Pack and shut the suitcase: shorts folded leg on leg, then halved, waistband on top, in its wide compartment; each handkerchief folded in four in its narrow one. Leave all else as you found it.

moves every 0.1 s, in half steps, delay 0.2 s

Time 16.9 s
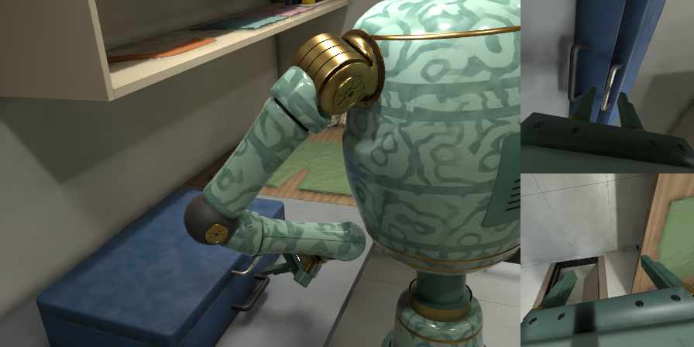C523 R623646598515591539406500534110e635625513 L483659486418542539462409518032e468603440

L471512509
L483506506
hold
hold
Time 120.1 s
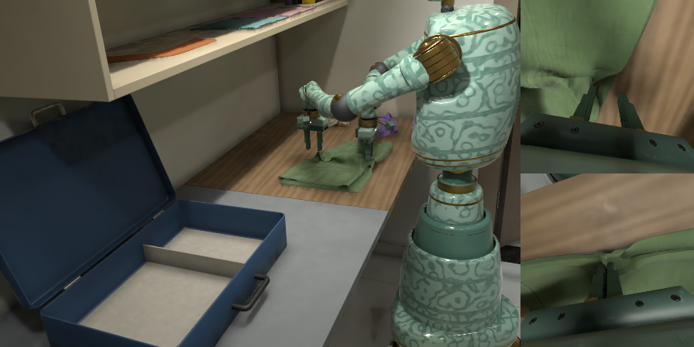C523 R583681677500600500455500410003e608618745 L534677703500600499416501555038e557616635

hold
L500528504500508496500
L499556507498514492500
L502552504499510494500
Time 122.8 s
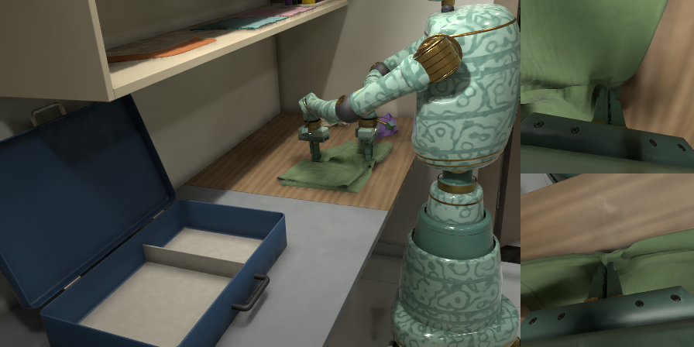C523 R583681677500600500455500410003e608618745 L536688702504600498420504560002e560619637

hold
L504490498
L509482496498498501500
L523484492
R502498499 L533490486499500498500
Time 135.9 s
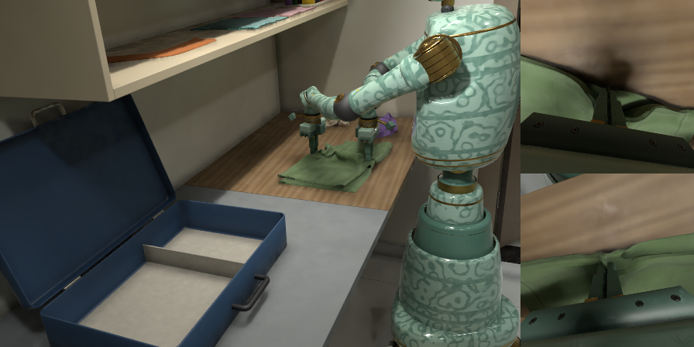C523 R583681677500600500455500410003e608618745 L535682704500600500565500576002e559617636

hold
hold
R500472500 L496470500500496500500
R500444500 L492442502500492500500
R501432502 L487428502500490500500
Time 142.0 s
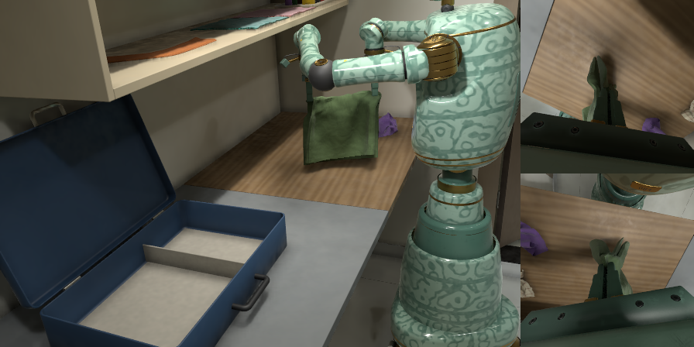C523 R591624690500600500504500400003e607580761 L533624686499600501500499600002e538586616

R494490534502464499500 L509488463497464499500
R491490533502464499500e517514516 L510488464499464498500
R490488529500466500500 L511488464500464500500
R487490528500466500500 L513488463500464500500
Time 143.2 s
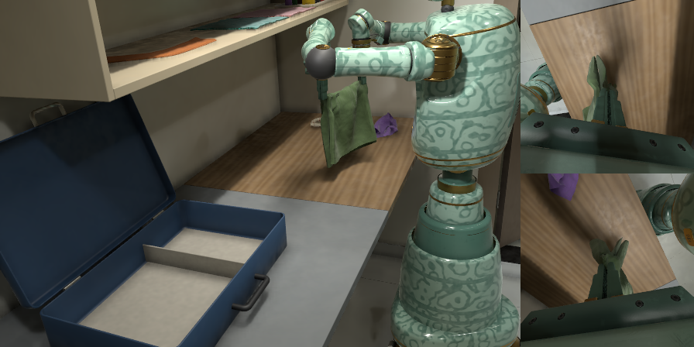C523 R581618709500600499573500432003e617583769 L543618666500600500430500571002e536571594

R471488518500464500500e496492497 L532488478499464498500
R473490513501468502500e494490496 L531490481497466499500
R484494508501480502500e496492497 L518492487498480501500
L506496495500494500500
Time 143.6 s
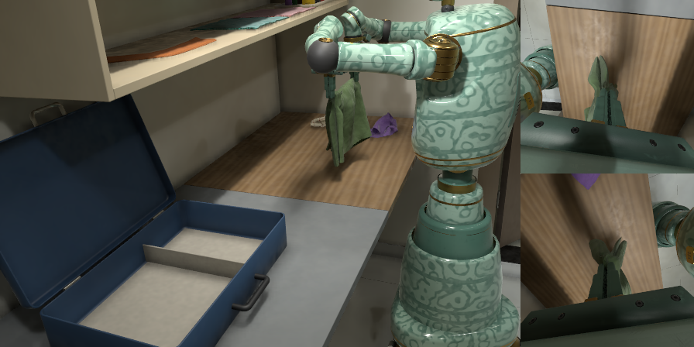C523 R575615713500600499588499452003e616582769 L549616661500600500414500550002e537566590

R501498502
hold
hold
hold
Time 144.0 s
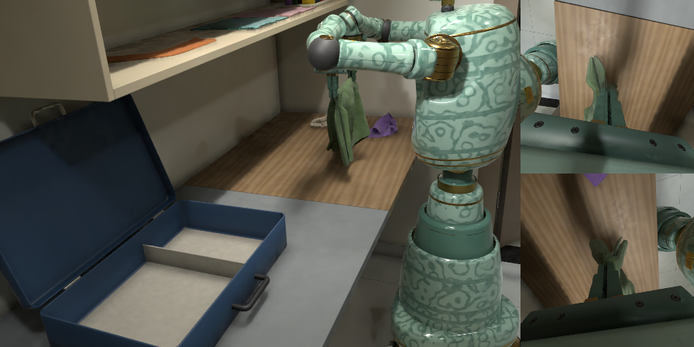C523 R574615713500600499589500455003e616581769 L550615661500600500412500548002e537565590

hold
hold
hold
hold
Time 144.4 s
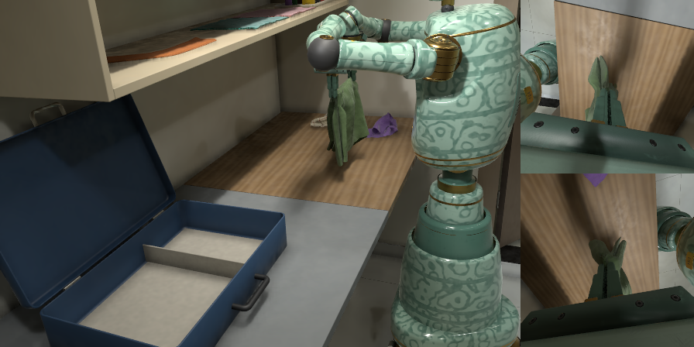C523 R574615713500600499589500455003e616581769 L550615661500600500412500548002e537565590

hold
hold
hold
hold
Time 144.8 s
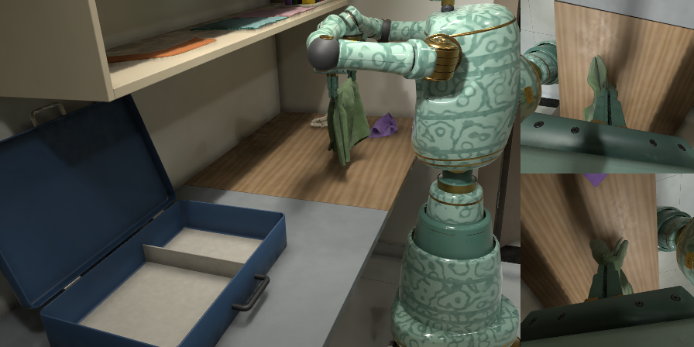C523 R574615713500600499589500455003e616581769 L550615661500600500412500548002e537565590

hold
hold
hold
R502496499e500486500 L502494499
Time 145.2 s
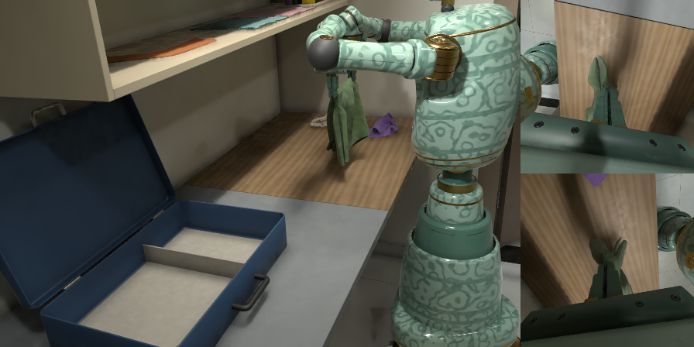C523 R574615713500600499589500455003e616581769 L550615661500600500412500548002e537565590

R502484499e508450503 L502484499e505476497
R502468499e515418504 L504468498e512450497
R502452499e518404500 L504452498e514436496
R504448498e516410497 L504450498e514436496
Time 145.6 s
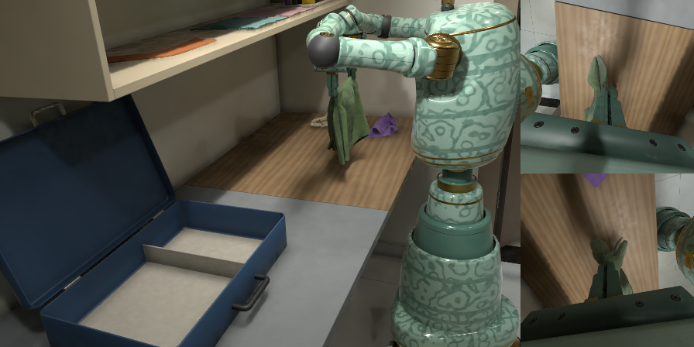C523 R574611713500600500589500455003e618572770 L550611661500600500412500548002e538560589

R502454499e515426495 L501456497e512444497
R501456502e513430494 L499456498e512446497
R501458502e513436494 L500456500e511448499
R500454500501500502500e510436493 L502454499e511448499
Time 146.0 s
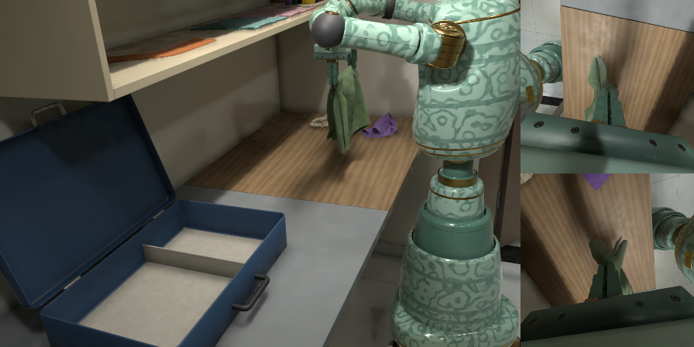C523 R574601713500600500589500455003e621555769 L550601660500600500412500548002e541547589

R502460499e508442494 L502460499e508454498
R500460500e508440494 L499460498e509452500
R498464501e508442494 L499464498e509452500
R500474500e506454495 L500476500e506462499
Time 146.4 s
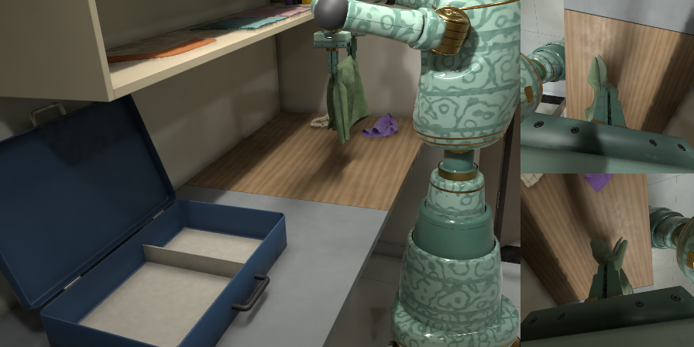C523 R574592713499600500589500455003e623542767 L550592660500600500412500548002e543537589

R503490501e502472495
hold
hold
hold
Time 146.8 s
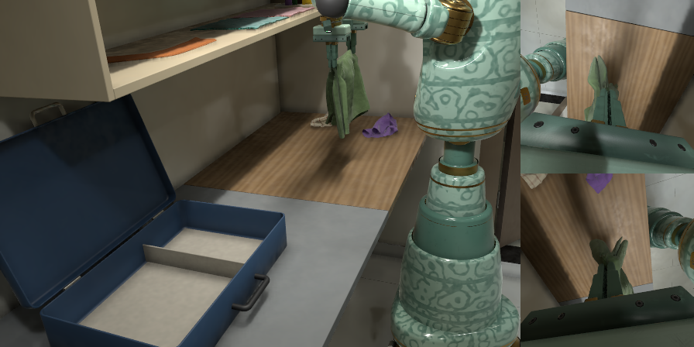C523 R574590713500600500589500455003e624535767 L550590661500600500412500548002e543532589

R502496499
hold
hold
hold
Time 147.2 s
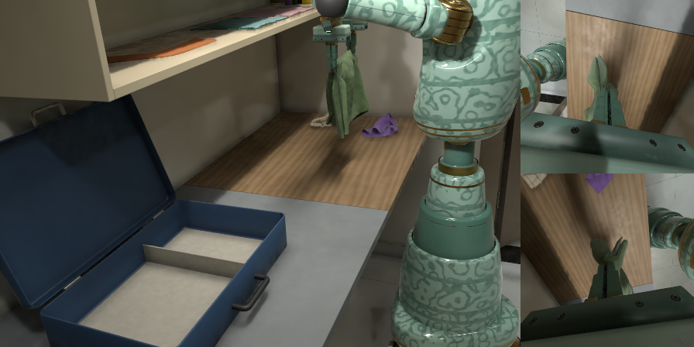C523 R574590713499600500589500455003e624535767 L550590661500600500412500548002e543532589

hold
hold
B500502500
B500506500
B500510500
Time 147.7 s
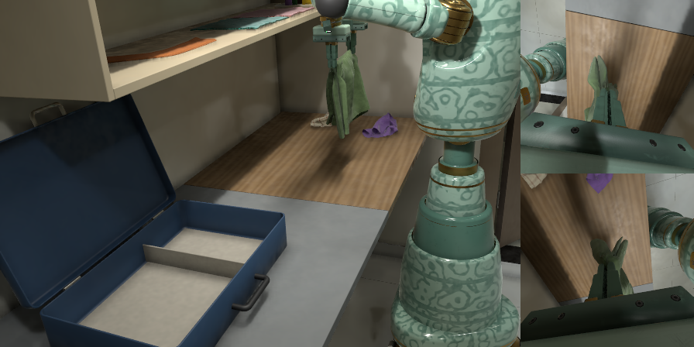C523 R574590713499600500589500455003e624535766 L550590661500600500412500548002e543532588

B500513500
B500516500
B500520500
B500523500
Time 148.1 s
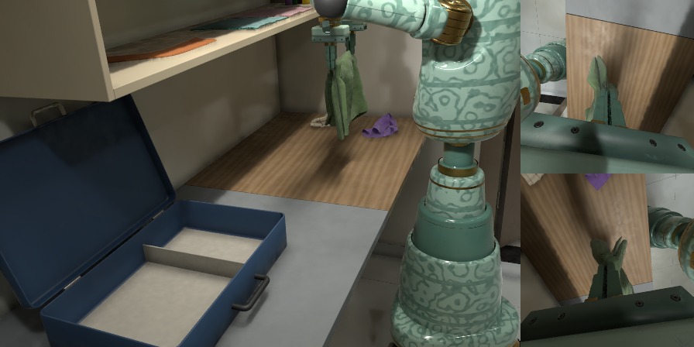C523 R572590708499600500589500455003e622535761 L547590656500600500412500548002e541532584

B499526500
B499529500
B500532500
B500535500
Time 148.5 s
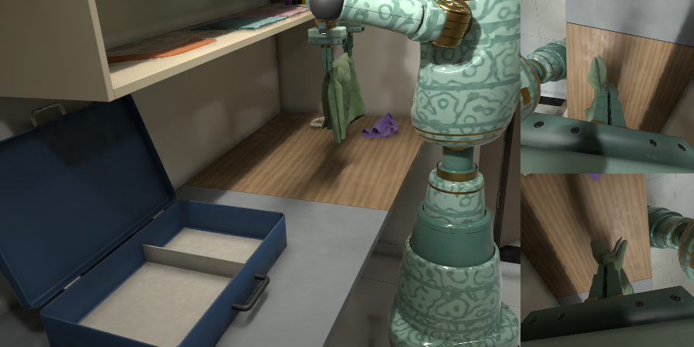C523 R568590700500600500589500455003e617535751 L544590647500600500412500548002e537532573

B500538500
B500541500
B500544500
B499546500
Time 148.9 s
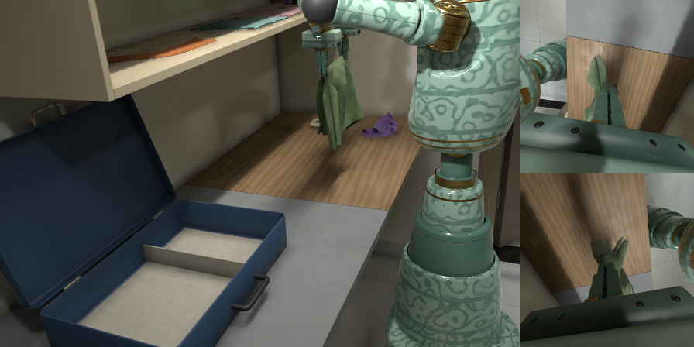C523 R562590686499600500589500455003e611535737 L537590633500600500412500548002e530532559

B499548500
B500550500
B500552500
B499554500
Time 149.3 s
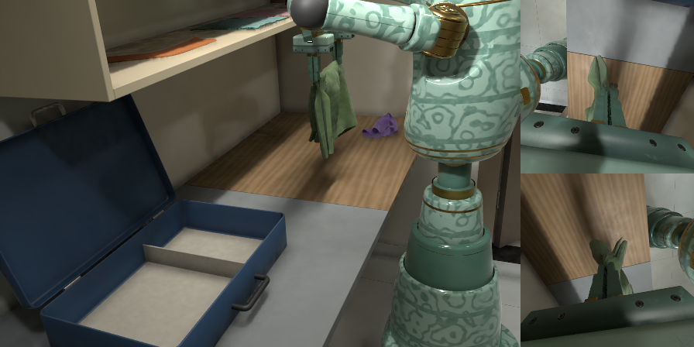C523 R553590665499600500589500455003e602535718 L528590612500600500412500548002e522532540

B499556500
B500558500
B500559500
B499560500
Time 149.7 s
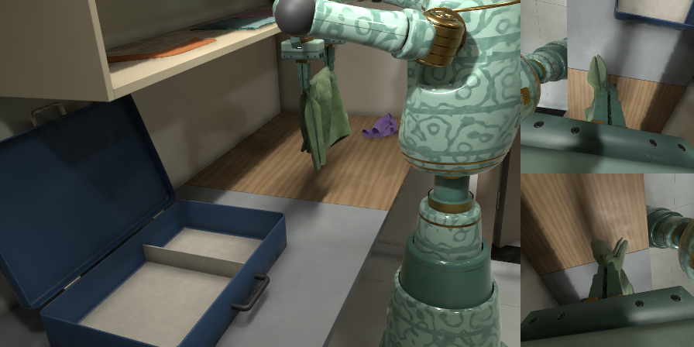C523 R544590646499600500589500455003e593535696 L520590593500600500412500548002e512532518

B499560500
B500561500
B500562500
B499562500
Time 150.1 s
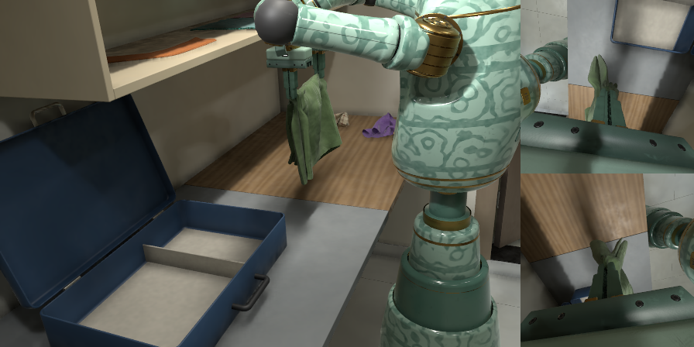C523 R534590622500600500589500455003e582535672 L509590569500600500412500548002e502532494

B499562500
B500563500
B500562500
B499562500
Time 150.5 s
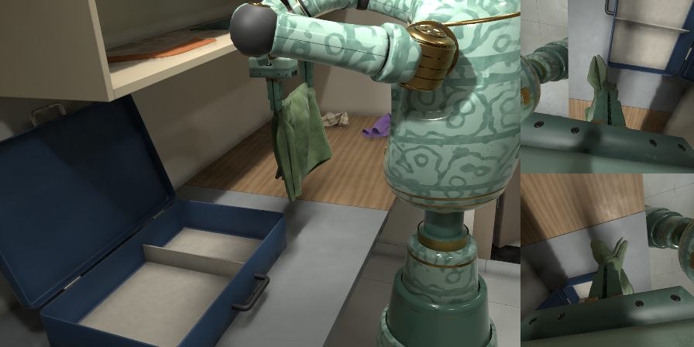C523 R523590597500600500589500455003e571535648 L498590545500600500412500548002e491532470

B499561500
B500560500
B500559500
B499558500
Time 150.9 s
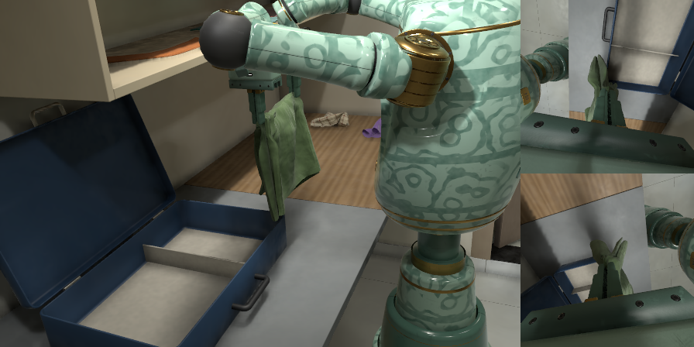C523 R511590570499600500589500455003e561535624 L486590517500600500412500548002e480532446

B499557500
B500555500
B500553500
B499552500
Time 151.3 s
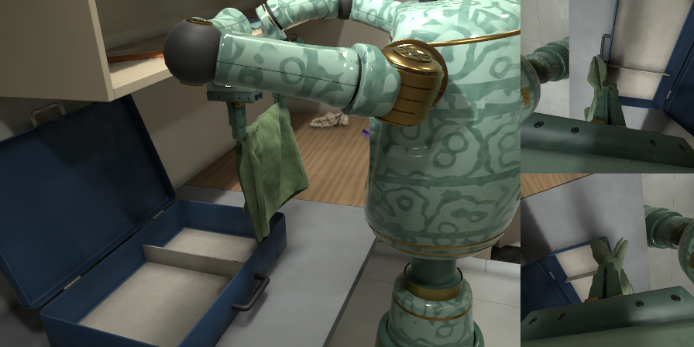C523 R502590550500600500589500455003e551535601 L478590498500600500412500548002e470532423

B499549500
B500547500
B500545500
B500542500
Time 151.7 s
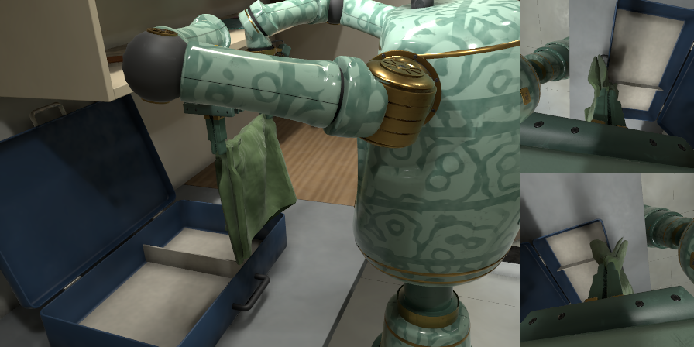C523 R493590530500600500589500455003e542535581 L469590478500600500412500548002e461532404

B500539500
B500537500
B499534500
B499531500
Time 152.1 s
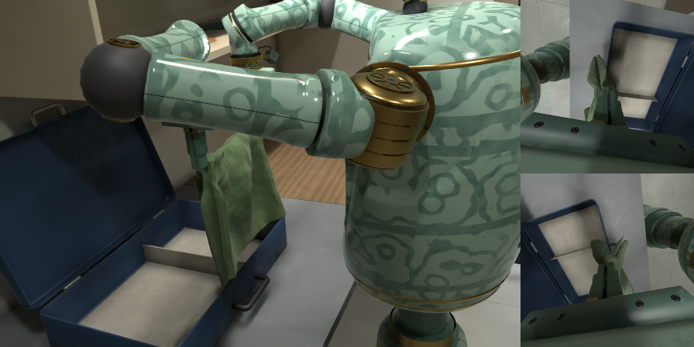C523 R486590514500600500589500455003e535535566 L461590461500600500412500548002e454532388

B500528500
B500525500
B500521500
B500518500
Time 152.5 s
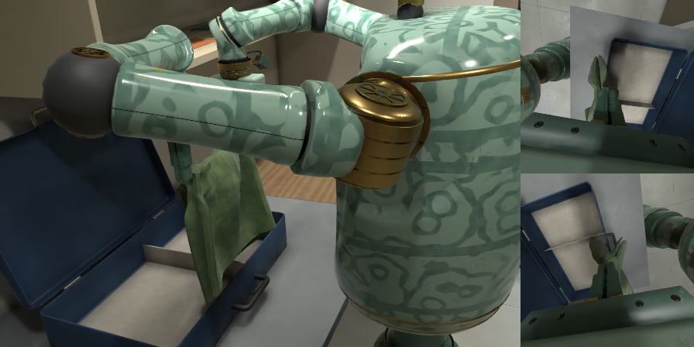C523 R481590502499600500589501455003e530535554 L456590449500600500412500548002e449532376

B500515500
B500511500
B500508500
hold
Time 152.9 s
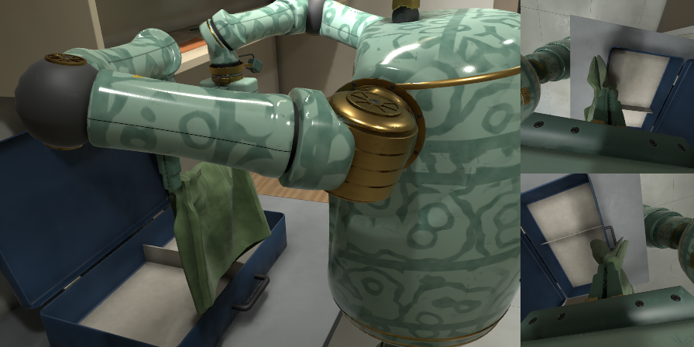C523 R477590495500600500589500455003e527535548 L453590442500600500412500548002e447532371

hold
hold
hold
hold
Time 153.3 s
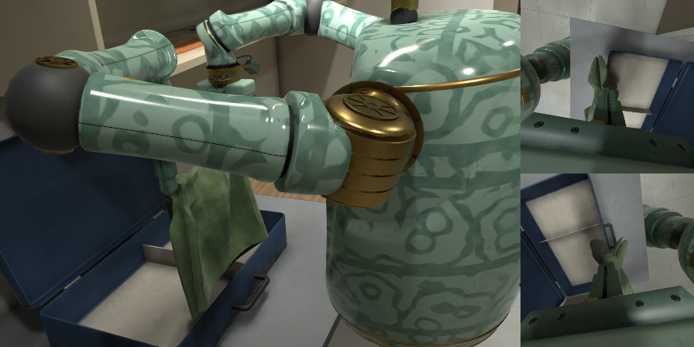C523 R477590494500600500589500455003e527535548 L453590442500600500412500548002e446532370

hold
hold
hold
hold
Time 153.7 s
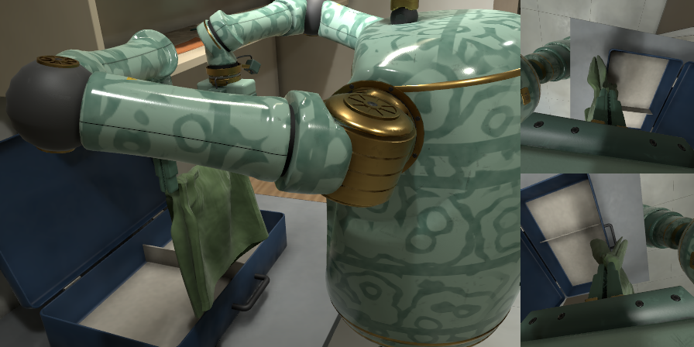C523 R477590494500600500589500455003e527535548 L453590442500600500412500548002e446532370

hold
hold
hold
hold
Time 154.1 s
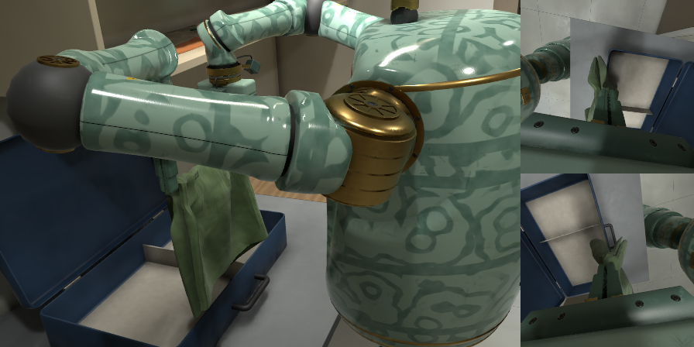C523 R477590494499600500589500455003e527535548 L453590442500600500412500548002e446532370

hold
hold
hold
hold
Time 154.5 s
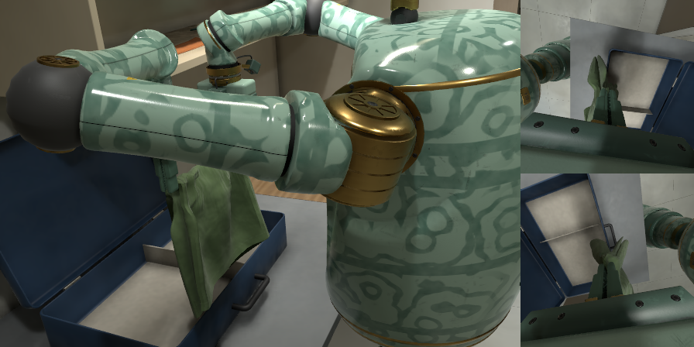C523 R477590494499600500589500455003e527535548 L453590442500600500412500548002e446532370

hold
R475502516506498513500 L476502514506498513500
R448506531511496523500 L450504530512496525500
R438506538514494529500 L440506537514494529500
R438506538515494531500 L439506535514494529500
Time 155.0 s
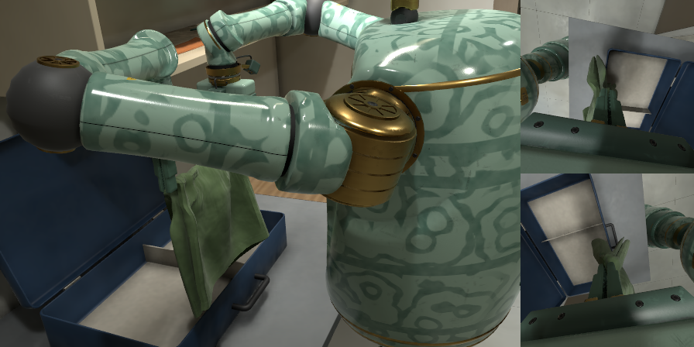C523 R472591497492600504590509457003e527537548 L448591445491600504412491547002e446533371

R445510533514496529500 L445508528514496529500
R450514526512500525500 L451512523513498527500
R453514522512500525500 L454514520512500525500
R455514521512500525500 L452516520511500523500
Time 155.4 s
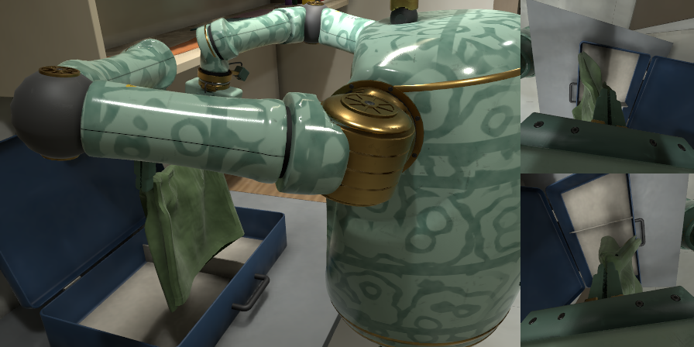C523 R461593504474596511588528461003e527542549 L437593451474596512414472543002e445537372

R455516521511500523500 L454516520511500523500
R455516521511500523500 L454516520509500524500
R451524523509500524500 L450522521509500524500
R446530526508500523500 L447530523510500522500
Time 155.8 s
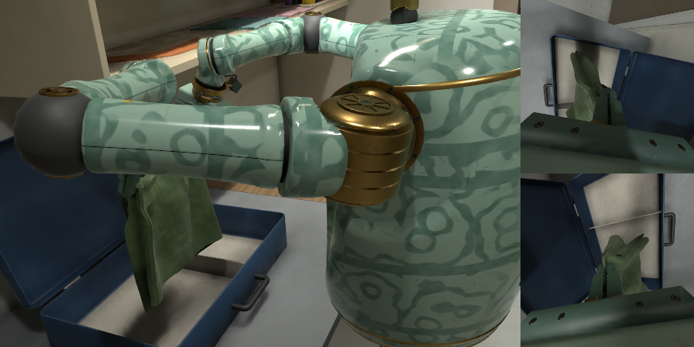C523 R451597508459589519581545464003e526548549 L427596455459589519420455540002e444542373

R442534527510500522500 L443534525510500522500
R442534527510500522500 L443534525510500522500
R445534524510500522500 L442532523510500522500
R446532526510500522500 L444532522510500522500
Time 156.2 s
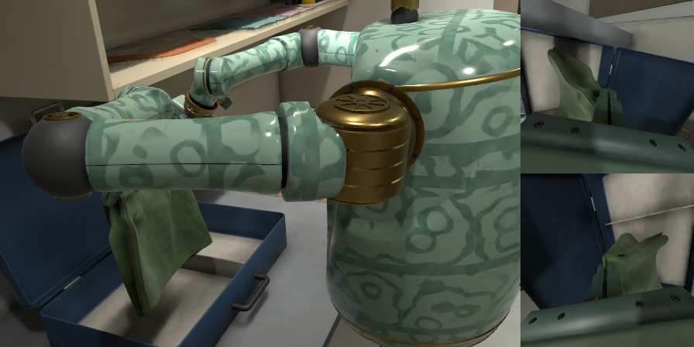C523 R439603514446580524573560467003e524556548 L415603461446580524428441536002e443551376

R442536527509502520500 L441536526509500520500
R439538529508500516500 L438538527508500516500
R437538530507500514500 L435540526505500515500
R439536529505500515500 L437538526507500514500
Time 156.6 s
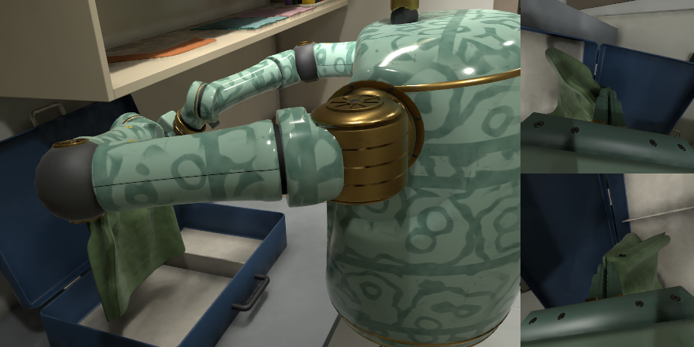C523 R427611519436571529564571471003e521564544 L403611466435571529437429532002e444559380

R445532524504500514500 L447532523505500511500
R455524521504500509500 L454524520503500507500
R458520520 L458522518503500505500e506512532
R462518518503500505500 L461518516503500505500e506510532
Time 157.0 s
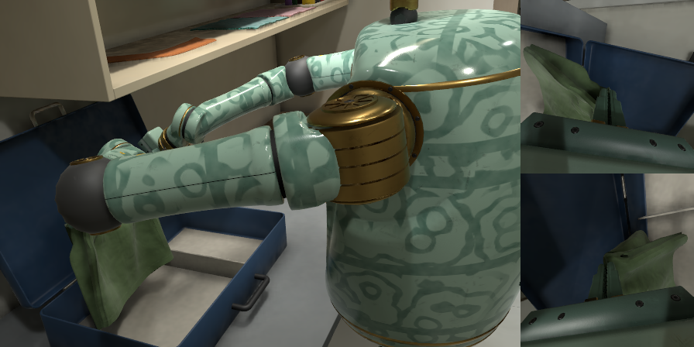C523 R413619525430564531558577474003e517570539 L389619472430564532443423529002e445566387

R477512511 L476510509
hold
L501498497501500502500
R503496501 L503498496
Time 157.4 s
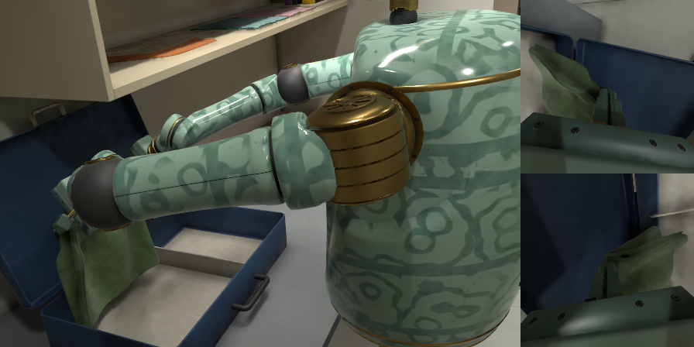C523 R408622528428562532557578475003e514572535 L384622475429562532445422529002e446567392

hold
hold
hold
hold
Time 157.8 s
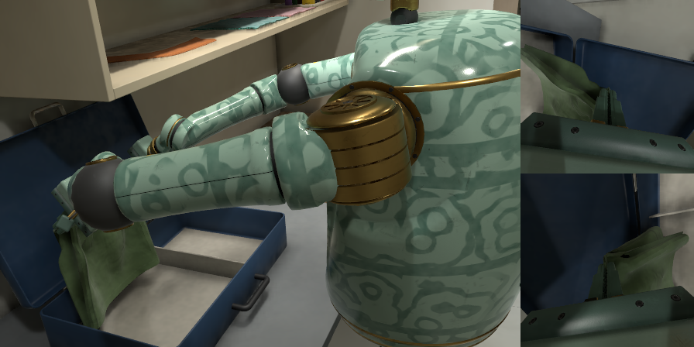C523 R408622528428562532557579475003e514572535 L384622475428562533445421528002e446567391

hold
hold
hold
hold
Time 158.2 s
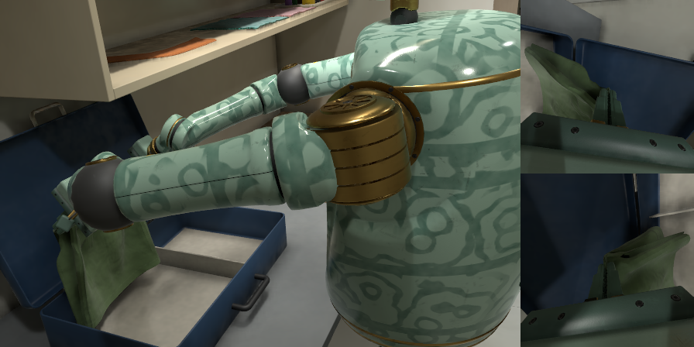C523 R408622528428562532556579475003e514572535 L384622475428562533445421528002e446567391

hold
hold
hold
hold
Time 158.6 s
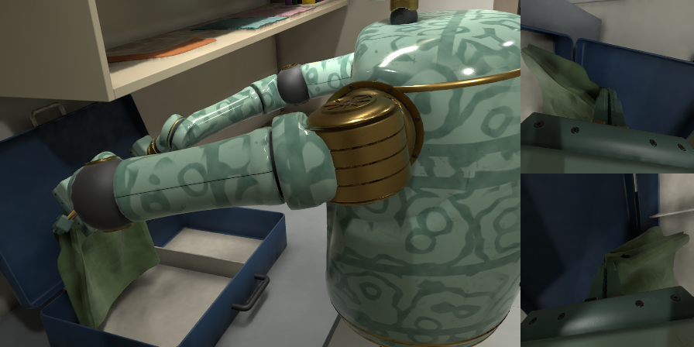C523 R408622528428562532556579475003e514572535 L384622475428562533445421528002e446567391

hold
hold
hold
R482504509503502505500 L483504506500500504500
R464512517504502509500 L464514513502500508500
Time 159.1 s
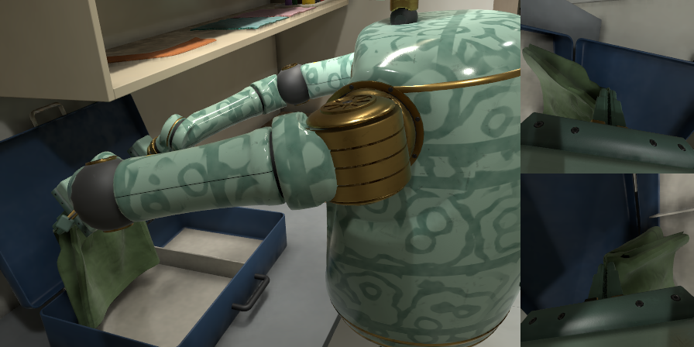C523 R408622528428562532556579475003e514572535 L384622475428562533445421528002e446567391

R462526518505502506500 L463528515504500509500
R473536513504500505500 L470536512
R489542505 L486540504
R506542499e497518484 L505540497
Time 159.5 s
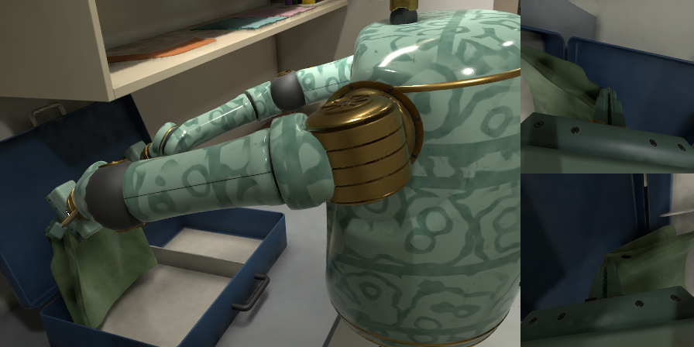C523 R400628531426558534553581476003e510575528 L377628478426558534449419527002e449572398

R528536489499502498500 L528534489499498498500
R546526480497502493500 L545526479497498495500
R560520476495500489500 L558518473495500489500
R565516474495500485500 L563518470493500486500e487492458
